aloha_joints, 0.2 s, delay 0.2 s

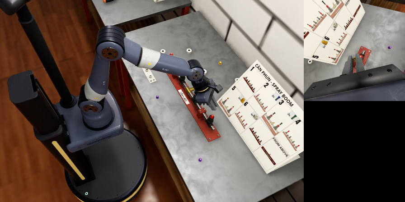R joints 23 26 85 -20 40 -144, 545 -263 175, 37 -40 -84, -74 -68 0, 11. Torso joints 473. Base. Camera 57 -695 1130, 22 50 -84, 92 -40 0
[0.407, 0.455, 1.475, -0.354, 0.701, -2.510, 0.10, 0.473, 0.000, 0.000, 0.000]

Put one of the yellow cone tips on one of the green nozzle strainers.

[0.213, 0.350, 1.623, -0.422, 0.698, -2.371, 0.07, 0.473, 0.000, 0.000, 0.000]
